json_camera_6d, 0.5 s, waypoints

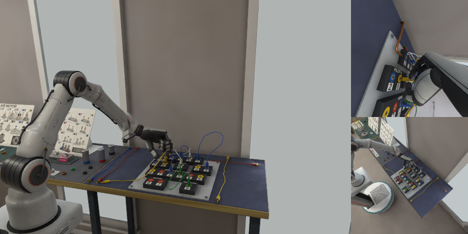R -49 220 1366, 51 79 -34, 72 -17 67, 8, tips 24 46 155, 25 89 157, 9 62 103, -14 57 94, -30 55 85. Base. Camera 1477, -2 -97 -26
{"arm": {"position": [-0.049, 0.220, 1.366], "rotation": [-0.471, 0.584, 0.661, 0.723, -0.174, 0.669], "gripper": 0.008, "thumb": [0.024, 0.046, 0.155], "index": [0.025, 0.089, 0.157], "middle": [0.009, 0.062, 0.103], "ring": [-0.014, 0.057, 0.094], "little": [-0.030, 0.055, 0.085]}, "base": [0.000, 0.000, 0.000]}

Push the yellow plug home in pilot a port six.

{"arm": {"position": [-0.050, 0.212, 1.363], "rotation": [-0.523, 0.469, 0.712, 0.726, -0.193, 0.660], "gripper": 0.007, "thumb": [0.024, 0.046, 0.155], "index": [0.024, 0.088, 0.157], "middle": [0.009, 0.062, 0.105], "ring": [-0.014, 0.058, 0.093], "little": [-0.030, 0.056, 0.085]}, "base": [0.000, 0.000, 0.000]}
